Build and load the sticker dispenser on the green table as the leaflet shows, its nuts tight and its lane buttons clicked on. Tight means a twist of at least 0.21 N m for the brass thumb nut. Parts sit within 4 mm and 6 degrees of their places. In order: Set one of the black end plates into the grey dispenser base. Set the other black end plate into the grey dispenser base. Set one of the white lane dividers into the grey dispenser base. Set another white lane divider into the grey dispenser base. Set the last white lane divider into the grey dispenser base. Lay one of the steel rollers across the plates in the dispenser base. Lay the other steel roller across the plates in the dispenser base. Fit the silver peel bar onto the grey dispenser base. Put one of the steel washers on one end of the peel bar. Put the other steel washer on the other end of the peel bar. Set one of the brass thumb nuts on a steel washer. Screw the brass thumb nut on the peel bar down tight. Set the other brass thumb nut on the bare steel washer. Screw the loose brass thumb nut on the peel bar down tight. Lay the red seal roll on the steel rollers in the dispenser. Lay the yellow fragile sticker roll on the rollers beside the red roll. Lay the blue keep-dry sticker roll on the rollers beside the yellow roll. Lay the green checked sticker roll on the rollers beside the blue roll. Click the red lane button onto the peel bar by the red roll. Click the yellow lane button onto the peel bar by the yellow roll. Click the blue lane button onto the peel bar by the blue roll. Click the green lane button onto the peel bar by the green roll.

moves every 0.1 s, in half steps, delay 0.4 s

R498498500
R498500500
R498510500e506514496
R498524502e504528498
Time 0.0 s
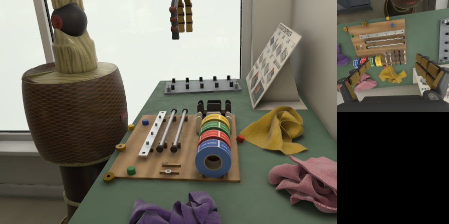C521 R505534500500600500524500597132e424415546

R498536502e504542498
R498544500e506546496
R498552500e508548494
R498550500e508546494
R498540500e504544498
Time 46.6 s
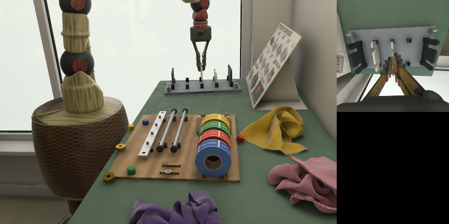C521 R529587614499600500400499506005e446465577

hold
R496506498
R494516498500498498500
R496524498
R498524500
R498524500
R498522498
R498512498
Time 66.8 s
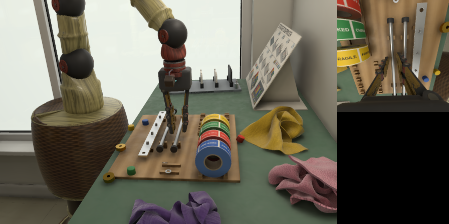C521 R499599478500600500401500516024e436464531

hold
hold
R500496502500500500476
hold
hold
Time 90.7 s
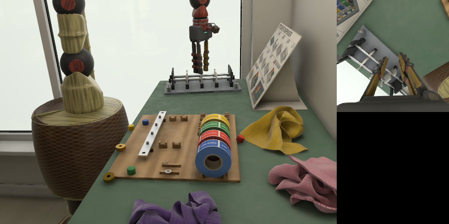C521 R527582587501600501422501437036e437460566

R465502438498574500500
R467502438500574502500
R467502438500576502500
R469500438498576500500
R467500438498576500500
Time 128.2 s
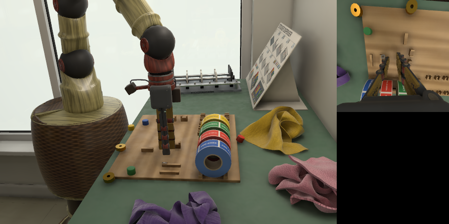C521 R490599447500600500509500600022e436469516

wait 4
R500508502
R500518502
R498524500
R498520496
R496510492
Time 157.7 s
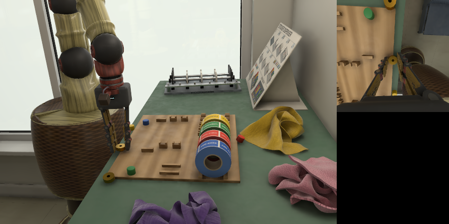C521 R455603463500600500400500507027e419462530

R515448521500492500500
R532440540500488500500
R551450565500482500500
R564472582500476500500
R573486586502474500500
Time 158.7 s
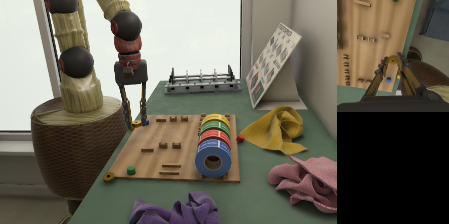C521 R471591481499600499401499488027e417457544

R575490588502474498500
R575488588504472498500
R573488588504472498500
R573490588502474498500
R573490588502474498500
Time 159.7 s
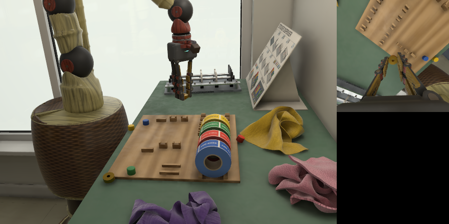C521 R510586527500600499418499443027e428457552

R575490586502472498500
R575488586502472498500
R573488586502474498500
R573488586502474498500
R573490586502472498500
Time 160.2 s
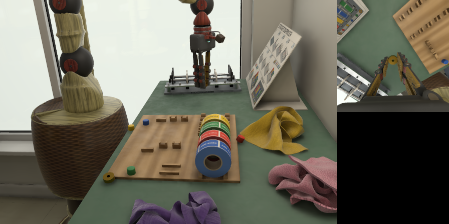C521 R527584547499600498432498427027e438460556

R575490586502472498500
R575488586502474500500
R572490584502474500500
R562500571502476498500
R549512557502482498500
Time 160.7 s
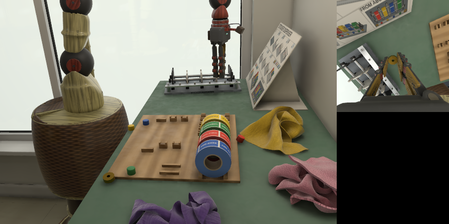C521 R547582570500600499452499412027e453465563

R528520534502490498500
R511526513502496498500
R500518500
hold
hold
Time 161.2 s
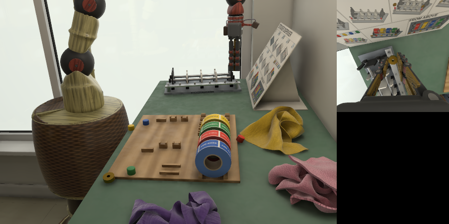C521 R564582590499600499471499404027e467474571

hold
hold
hold
hold
R496496496
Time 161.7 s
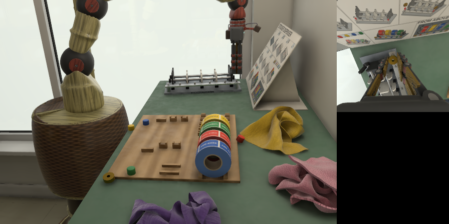C521 R566586592500600500473500404027e470476572

hold
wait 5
R496506500500498500500
R496518502
R496528502500498500500
R498528500
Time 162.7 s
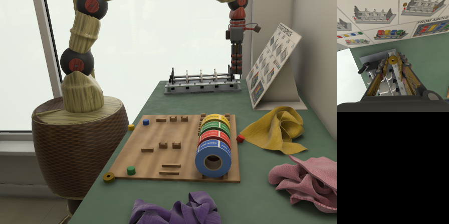C521 R566586592500600500473500404027e470476572

R498522500
R498516498
hold
hold
R498498500
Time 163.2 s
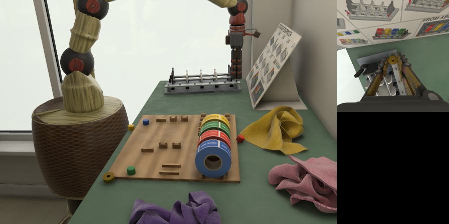C521 R566593592500600500475499403027e472478573

hold
R498498500500502498500
R498498500500516498500
R498498500502534500500
R498498500502554500500
R498498500500566498500
R498498500500570498500
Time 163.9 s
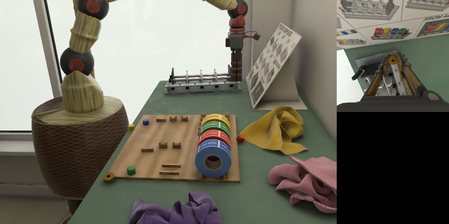C521 R566594592500600499473499404027e472478573

R498496500500570500500
R498496500502562500500
R498496500502548498500
R498496500500528498500
hold
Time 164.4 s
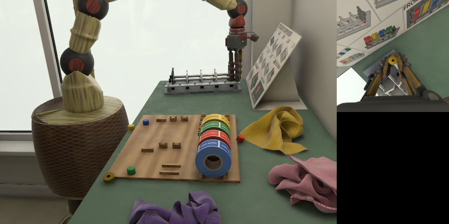C521 R566594592500600499429500429027e472478573

hold
hold
R498496500500500500510
R498496500500500500506
hold
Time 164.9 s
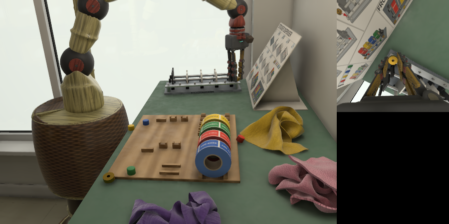C521 R566594592500600499412500452027e472478573

hold
hold
hold
R500496492
R507496480
R511496477
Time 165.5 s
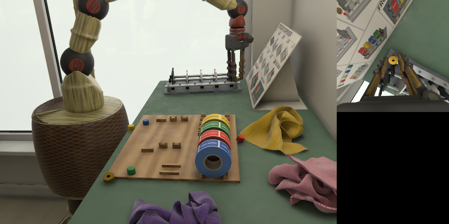C521 R566594592500600499412500452033e472478573

R511498485
R502498502
R491496520
R484496533
R480496539
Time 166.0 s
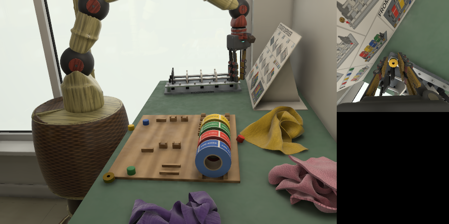C521 R568594589500600499412500452033e474479572

R478496529
R481496509
R489496487
R502494472
R510494466502500500500
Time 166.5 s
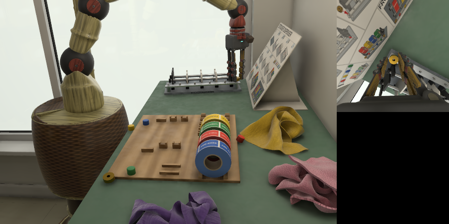C521 R565594595500600499412499452033e472478575

R512496463
R514496473
R515496487
R510496507
R495498524
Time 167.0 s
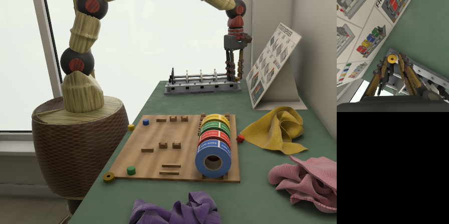C521 R565594592500600500412500452034e471478573

R484498535
R480496539
R478496529
R481496509
R491496487
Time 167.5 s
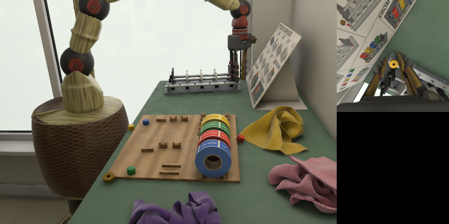C521 R567594591500600500412499452034e473479573

R502496472
R510496466
R512496465
R514496473
R515496485
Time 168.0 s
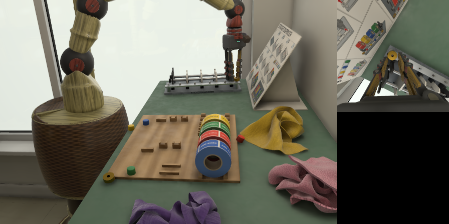C521 R564594594500600500412500452034e471478573

R510496505
R495498524
R482498535
R480496541
R480496529
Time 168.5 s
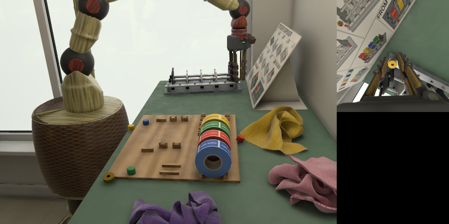C521 R567594588500600500412500452033e473479571

R481496509
R489496487
R502496472
R510496466
R514496465
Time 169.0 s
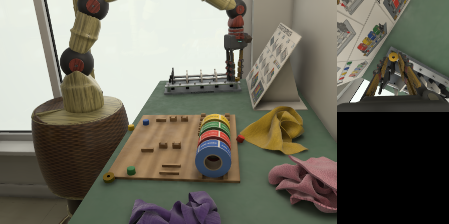C521 R564594595500600499412499452033e471478574

R514496471
R515496487
R510496507
R495498526
R484498535
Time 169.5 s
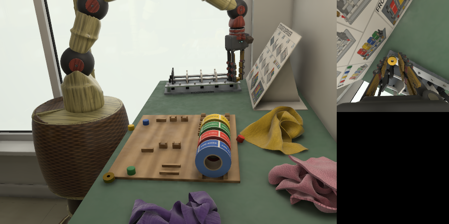C521 R566594590500600500412500452033e472478572

R480496541
R478496529
R481496509
R489496487
R502496472
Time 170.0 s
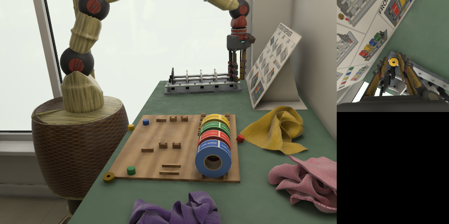C521 R566594592500600499412499452033e473479573

R510496466
R514496463
R514496473
R515496485
R508496504
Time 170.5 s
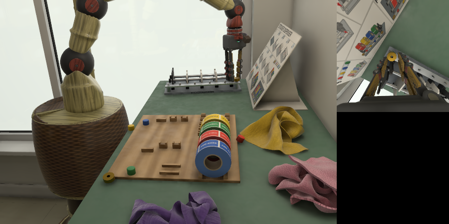C521 R564594593500600500412500452033e471478573

R495498524
R484498535
R480496539
R478496529
R481496509
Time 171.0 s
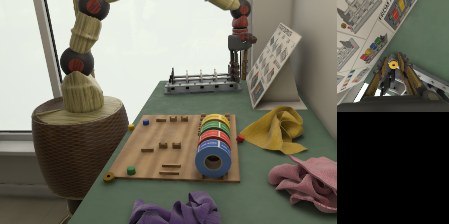C521 R568594589500600500412500452033e473479571

R491496489
R502494472
R510496466
R514496463
R514496473
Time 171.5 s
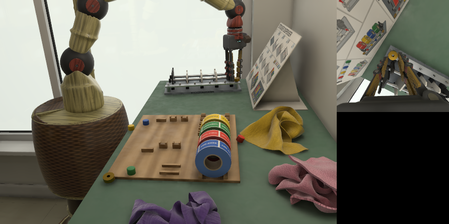C521 R564594595500600499412500452033e471478574

R515496485
R510496507
R495498524
R482498535
R480496541
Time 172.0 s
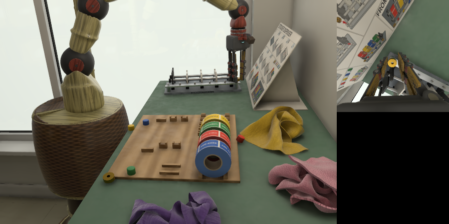C521 R566594589500600500412500452033e472478571

R480496529
R481496509
R486496495
hold
hold
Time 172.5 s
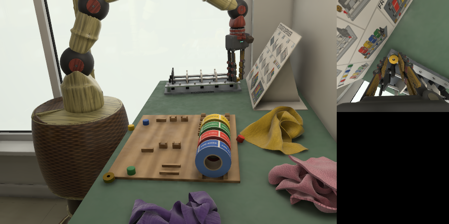C521 R565594594500600499412499452034e472479574

R496498498
hold
hold
R496496498
hold
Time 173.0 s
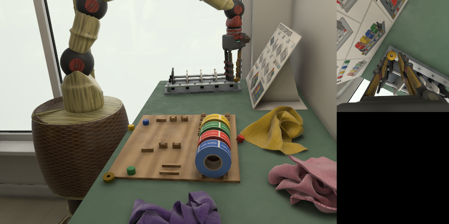C521 R563594595500600500412500452033e470477574

hold
R501496484
R508496470
R514496463
R514496463
R513496479
R512496495
R503496516
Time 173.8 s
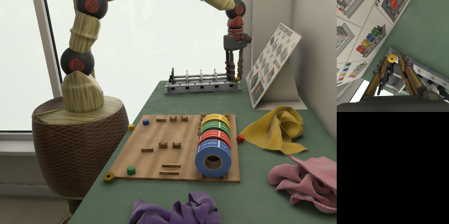C521 R565594592500600500412501452034e471477573

R490498530
R480498537
R478496535
R479496517
R484496495
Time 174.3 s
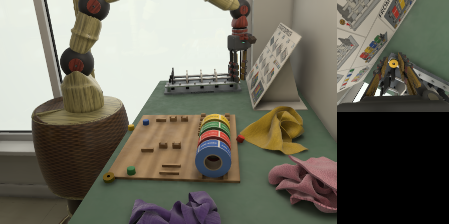C521 R567594590500600500412500452033e473479572

R495496476
R506496468
R512496463
R512496465
R513496479
